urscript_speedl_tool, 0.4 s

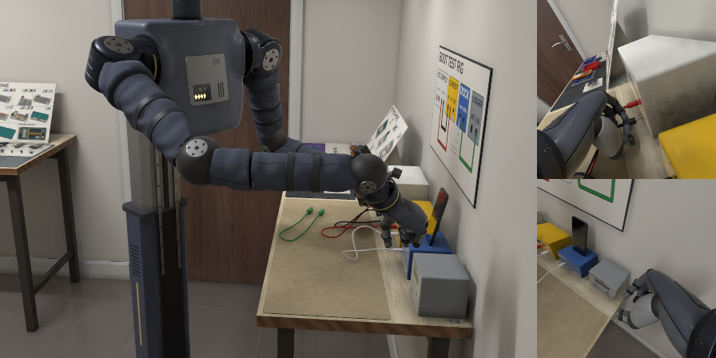R 272 486 1099, -6 93 36, 99 2 12, 11, tips 15 29 124, 15 66 126, 6 43 74, -10 40 66, -22 39 60. L 356 656 1711, 36 92 17, -3 19 -98, 1, tips 17 -34 106, 18 -56 108, 6 -44 63, -10 -43 57, -22 -42 52. Base. Camera 685, 0 30 95, 100 -1 0

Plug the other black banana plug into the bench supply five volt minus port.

speedl(in_tool([0.000, 0.000, 0.000, 0.00, 0.00, 0.00]), a=5) # right
rq_move(227) # right
set_thumb([0.000, 0.000, 0.000]) # right
set_index([0.000, 0.000, 0.000]) # right
set_middle([0.000, 0.000, 0.000]) # right
set_ring([0.000, 0.000, 0.000]) # right
set_little([0.000, 0.000, 0.000]) # right
speedl(in_tool([0.020, 0.001, 0.007, 0.00, 0.00, 0.00]), a=5) # left
rq_move(255) # left
set_thumb([0.000, 0.000, 0.000]) # left
set_index([0.000, 0.000, 0.000]) # left
set_middle([0.000, 0.000, 0.000]) # left
set_ring([0.000, 0.000, 0.000]) # left
set_little([0.000, 0.000, 0.000]) # left
set_base([0.000, 0.000, 0.000])
